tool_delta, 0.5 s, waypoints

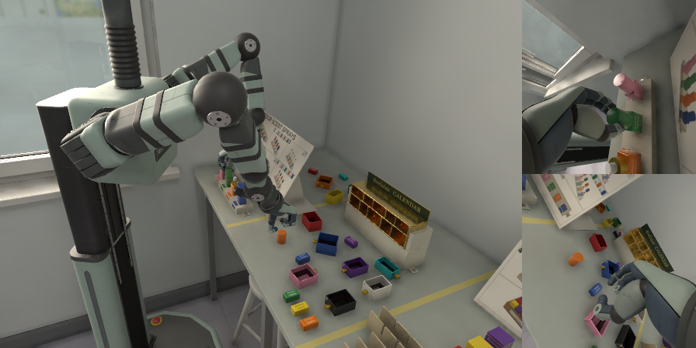R 67 581 789, -1 100 -1, 77 1 64, 12, tips 14 22 91, 14 57 91, 6 37 63, -8 34 56. L -112 609 1220, 0 100 0, 93 0 -36, 23, tips 13 -22 104, 20 -59 105, 5 -57 105, -8 -36 47. Base. Camera 708, 1 46 89, 100 -2 0

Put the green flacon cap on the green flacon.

R500500500500500500499t500499500i500500500m500500500r500500499 L500500485500500500506t500504500i500496500m500496500r500500500 B500500500
